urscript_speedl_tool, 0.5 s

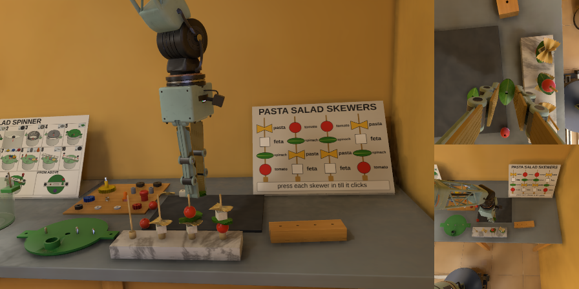R -70 274 834, 1 100 1, -37 1 -93, 30. Base. Camera 404, -1 21 98, 100 6 0

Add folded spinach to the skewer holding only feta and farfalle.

speedl(in_tool([-0.047, 0.094, -0.064, 0.00, 0.00, -0.73]), a=5)
rq_move(254)
set_base([0.000, 0.000, 0.000])
